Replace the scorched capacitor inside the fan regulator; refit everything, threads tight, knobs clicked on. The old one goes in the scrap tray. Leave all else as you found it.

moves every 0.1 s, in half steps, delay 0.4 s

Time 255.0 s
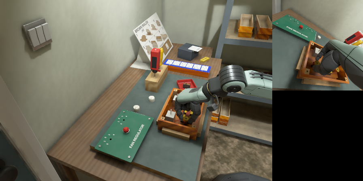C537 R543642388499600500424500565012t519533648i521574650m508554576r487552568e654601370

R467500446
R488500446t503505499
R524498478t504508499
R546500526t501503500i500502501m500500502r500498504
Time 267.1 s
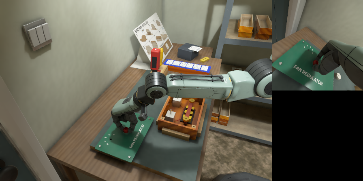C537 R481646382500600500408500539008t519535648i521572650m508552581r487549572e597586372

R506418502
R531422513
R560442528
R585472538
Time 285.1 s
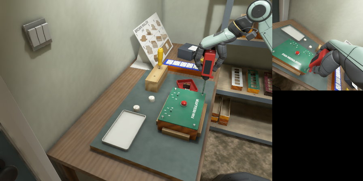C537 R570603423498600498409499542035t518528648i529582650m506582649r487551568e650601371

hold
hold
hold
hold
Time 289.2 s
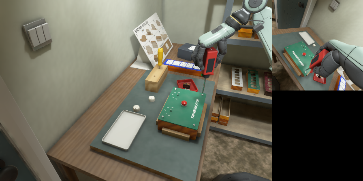C537 R568599418499600497400500508035t513527648i530579650m507583649r487551568e643600378

R472498431499516502500
R472500434499516502500
R472500434500516500500
R473500435500516500500
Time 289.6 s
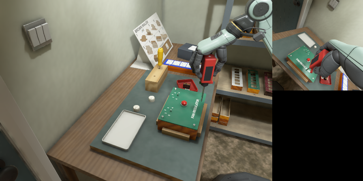C537 R562599403500600497402500522035t513527648i530579650m507583649r487551568e647601373

R475498442499514502500
R479500453499512502500
R486500467499508502500
R493498481499504502500
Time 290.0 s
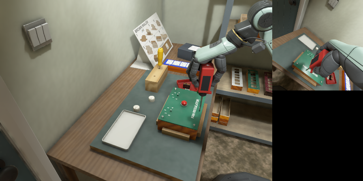C537 R555599388499600498406500534035t513527648i530579650m507583649r487551568e648601371

hold
hold
hold
hold
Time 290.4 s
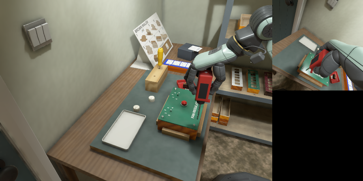C537 R551600379498600497409500542035t513527648i530579650m507583649r487551568e645601371

R488498487498500499500
R478498476497500500500t508555475m500474489
R483502483
R494506495
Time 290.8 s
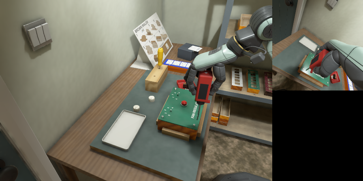C537 R551600378498600497409500542035t513527648i530579650m507583649r487551568e645601371

R502506501
R503504500
R501504498
R500506500
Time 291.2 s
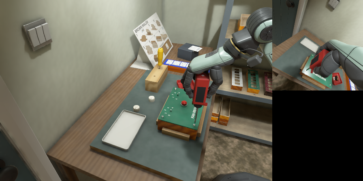C537 R548600375498600496409500542034t511528647i531579650m509583649r487551568e642600370

hold
hold
R502508501
R502514501t512555475
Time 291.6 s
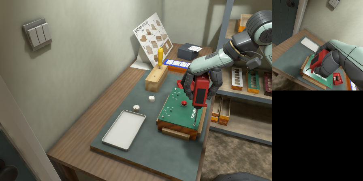C537 R548602375498600496409500542034t511528647i531579650m509583649r487552567e644601370

R500518500
R500522500
R502518501
Rt515555474m498473488
hold
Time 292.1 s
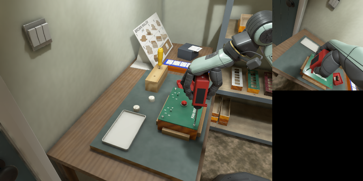C537 R548602375497600496409500542034t511528647i531579650m509583649r487552567e644600370

R500520500
hold
hold
hold
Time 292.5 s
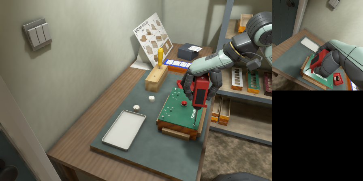C537 R548602375497600496409499542034t511528647i531579650m509583649r486552567e645601370

hold
hold
hold
hold
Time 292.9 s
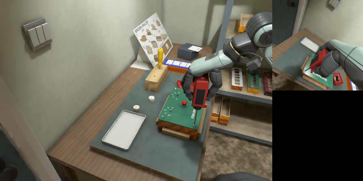C537 R548603375497600496409499542034t512528647i531579650m509583649r487551567e645601370

hold
R502518501
hold
R501518498
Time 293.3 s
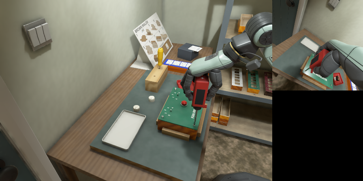C537 R548603375497600496409499542034t512528647i531579650m509583649r487551567e645601370

hold
R500518500
hold
hold
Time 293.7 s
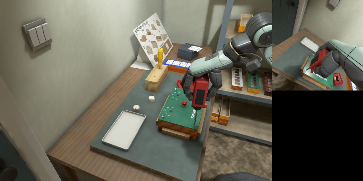C537 R548603375497600496409499542034t513528647i531579650m509583649r487551567e645601370

R500518500
hold
hold
hold
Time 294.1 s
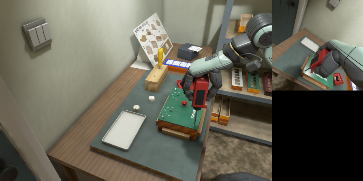C537 R548603375497600496409499542034t513528647i531579650m509583649r487551567e645601370

R502518501
hold
R502518501
hold
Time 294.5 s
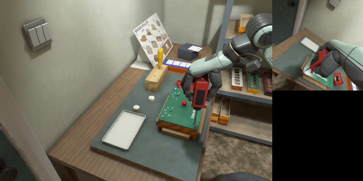C537 R548603375497600496409499542034t511528647i531578649m510583649r486552568e645601370

hold
hold
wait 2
R502510501501492498500
R502502501501480498500
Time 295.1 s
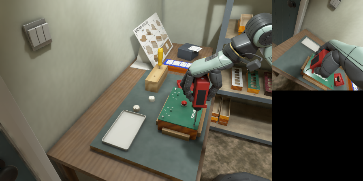C537 R548603375497600495409499540034t509528647i532577649m510584649r486552567e645601370

R502498501501476498500
R500492500501476498500t514555475
R501492498500480500500
R503494500500486500500
R502496501500488500500
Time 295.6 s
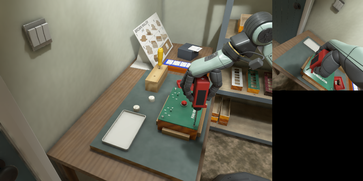C537 R548603375498600495405500531034t512528647i531579649m509583649r486551568e645601371

R500496500500488500500t512555475
R500498500500490500500
R500498500500490500500
R500498500500488500500
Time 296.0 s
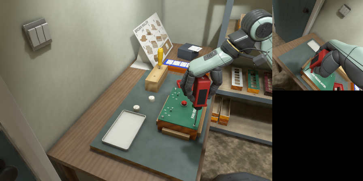C537 R548602375499600495401500517034t512528647i531579649m509583649r487551568e645601371

R502498501500490500500t511555475
R501498498500494500500
hold
R500498500
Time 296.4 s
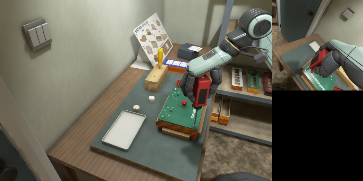C537 R548602375500600495400500508034t512528647i531579649m509583649r487551568e644601371

hold
hold
R502496501
R500494500
R500488500t511555475m498473489
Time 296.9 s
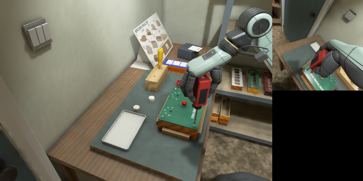C537 R548602375500600495400500504034t511528647i531578649m509583649r487551568e643601371

R500486500
R495484503500502500500
R488484505500504500500
R478490507500510500500
R471498512500516500500
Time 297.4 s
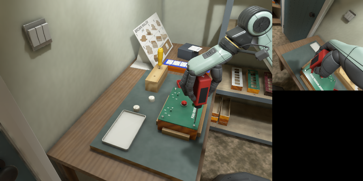C537 R548600375500600495400500504034t510528647i531578649m510583649r487551568e643600372

R466500516500518500500
R463500516500518500500
R460498516500520500500
R462500517500520500500
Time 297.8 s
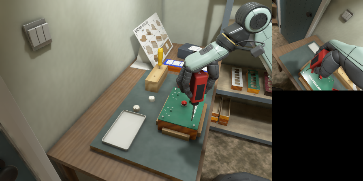C537 R544598376500600495401500510034t510528647i531578649m511583649r487552568e638600372

R463500516502518501500
R464500514502518501500
R467498514502516501500t511554476i496474490
R473498511502514501500
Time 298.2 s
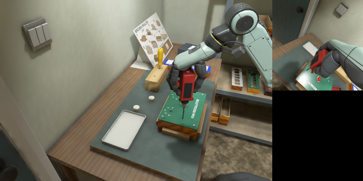C537 R536599380499600495403501525034t510528647i531578649m511583649r487552568e631599373

R479500509500512500500
R485500508500508500500
R492496504
hold
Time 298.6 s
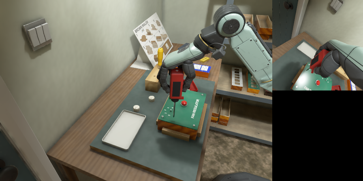C537 R529599383499600496407500536034t510528647i532578649m511583649r487552568e625598373

hold
hold
hold
R477502517499502502500
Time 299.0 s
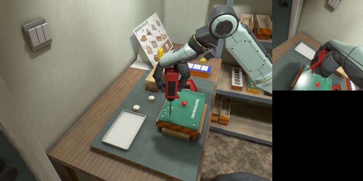C537 R525599384498600496409500542034t509528647i532578649m511583649r486552568e622597373

R457504532496502502500
R468504522
R488504508499500502500
R501504498
R504502498
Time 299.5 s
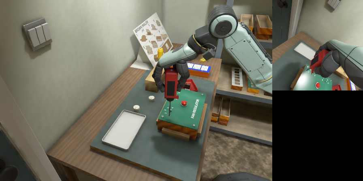C537 R523600386498600495409500542034t509528647i532578649m511583649r486552568e620596373

R501504498
R500506500
R500504500
hold
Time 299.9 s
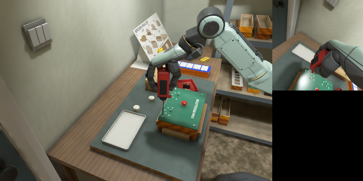C537 R519601389498600493409501542034t509528647i532578649m511583649r486552568e618596375

hold
R500508500
R500512500
R502518501
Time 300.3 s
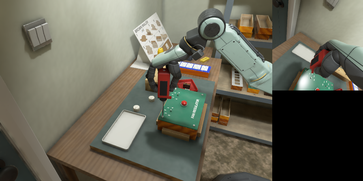C537 R519602388497600493409500542034t509528647i532578649m511583649r486552568e619596375

R502522501
R500524500t516555475
hold
hold
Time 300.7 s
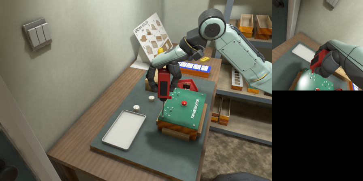C537 R519602388497600494409500542034t509528647i532578649m511583649r486552567e619596375

hold
hold
R501524498
hold
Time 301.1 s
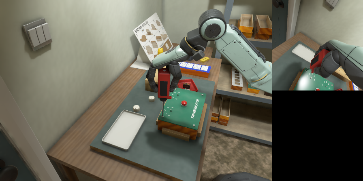C537 R519602389496600494409499542034t510528647i532578649m511583649r486552567e619596375

hold
R500524500
hold
hold
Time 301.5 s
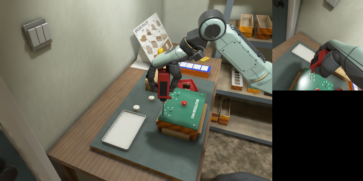C537 R519602389496600494409499542034t510528647i532578649m511583649r486552567e619596375

hold
hold
hold
hold
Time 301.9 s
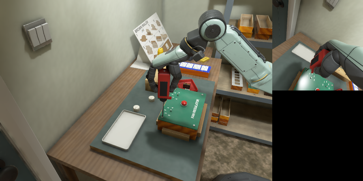C537 R519603389496600494409499542034t510528647i532578649m511583649r486552567e619596374

R500524500
hold
hold
hold
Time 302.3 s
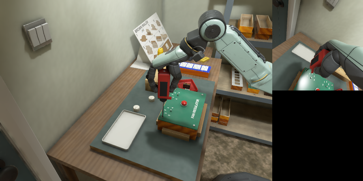C537 R519603389496600494409499542034t510528647i532578649m511583649r486552567e620596374

hold
hold
hold
R500522500
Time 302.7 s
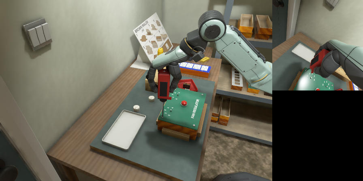C537 R519603389496600494409499542034t510528647i532578649m511583649r486552567e620596374

hold
hold
hold
hold
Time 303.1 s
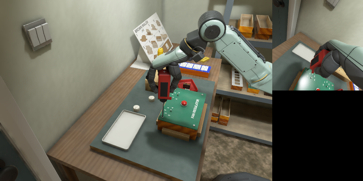C537 R519603388496600493409499541033t508528647i532577649m512583649r486552567e620596375

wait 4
R500512503501492498500
R502504501501480498500
R502500501501476498500
R502494501501476498500
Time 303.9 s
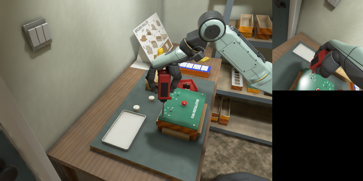C537 R519603388496600493409500541033t507528647i532576649m512583649r486552567e620596375

R503494500500480500500
R501494498500486500500
R500496500500488500500
R502496501500488500500t513555475i495474489
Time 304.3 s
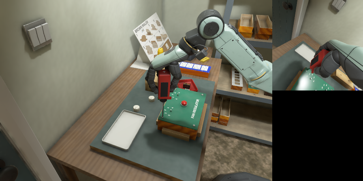C537 R519603388498600493404500529034t510528647i532578650m511583649r486551568e619596376

R502496501500490500500
R500496500500490500500
R500498500500488500500
R500498500500490500500
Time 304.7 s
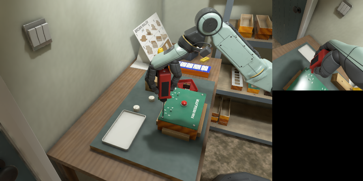C537 R519603388499600493401500516034t510528647i532578650m511583649r487551568e619596377

R500496500500494500500
hold
hold
hold
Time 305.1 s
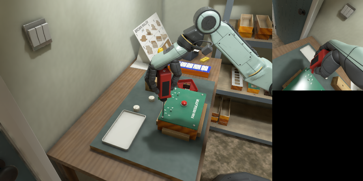C537 R519602388499600493400500507034t509528647i532578650m511583649r487551568e618595378

Rt513555476
R500494500
R500488500
R502484501
R505480504t512555476
R507478511500502500500
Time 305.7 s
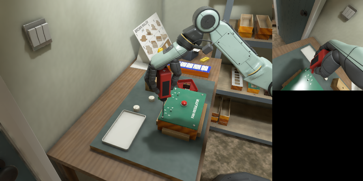C537 R519602388500600493400500505034t509528647i532578650m511583649r487551568e618595379

R512486520500510500500
R517496530500516500500
R521500537500518500500
R523500541500520500500
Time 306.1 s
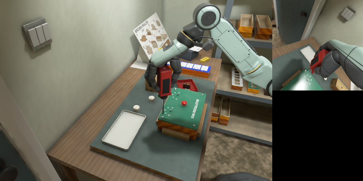C537 R519599389500600493400500505034t509528647i532577650m511583649r487551568e616595379

R523502543501520498500
R523502543501520498500
R525502542500520500500
R523502541500518500500
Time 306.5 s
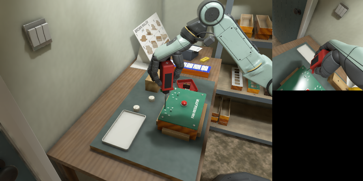C537 R523598395499600493401500515033t508528647i532577649m511583649r486552568e618595380

R519502537501516498500
R517500533501514498500
R513500524500512500500
R511500518500508500500t512554476i496475490m496474489
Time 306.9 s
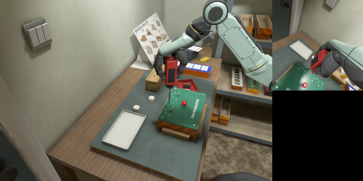C537 R528599404498600493405500530033t508528647i532577649m511583649r486552568e622596381

R508500509
hold
hold
hold
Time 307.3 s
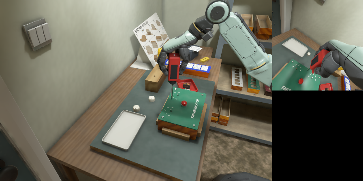C537 R532599412497600493409500541033t508528647i532577649m511583649r486552568e624597382

hold
R509498529500502500500
R522498558
R529498574499500502500
R529500577
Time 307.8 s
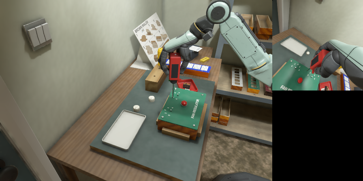C537 R533599413497600493409500542033t508528647i533577649m511584649r486552567e625597382

R527500570
R520498557500500500500
R513500532
R505504510
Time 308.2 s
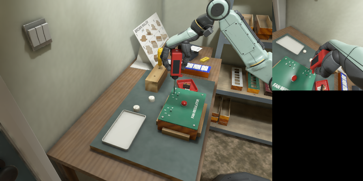C537 R536600423497600493409500542033t508528647i533577649m511584649r486552567e625597385

R501506498
R500506497
R498506499
R500504500
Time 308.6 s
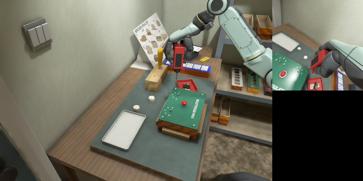C537 R541600436496600492409500542033t508528647i533577649m511584649r486552567e626596390

R502502501
hold
Rt511554476i494476490
hold
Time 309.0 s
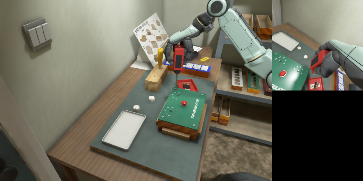C537 R541602435497600492409500542033t508528647i533577649m511584649r486552568e626596389

R500502500
R502506501
R502512501
R502516501
